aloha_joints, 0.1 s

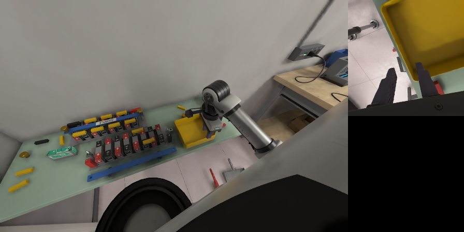R joints 117 80 -71 131 -89 114 -63, 433 -310 94, -4 -8 -100, 96 -27 -1, 34. Torso joints 603. Base. Head -28 48. Camera 239 -36 543, 59 -31 -75, -47 -88 0
[2.045, 1.403, -1.235, 2.280, -1.555, 1.988, -1.100, 0.31, 0.603, 0.000, 0.000, 0.000, -0.486, 0.845]

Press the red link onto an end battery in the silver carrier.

[2.046, 1.403, -1.235, 2.279, -1.556, 1.988, -1.102, 0.31, 0.603, 0.001, 0.016, -0.069, -0.486, 0.845]
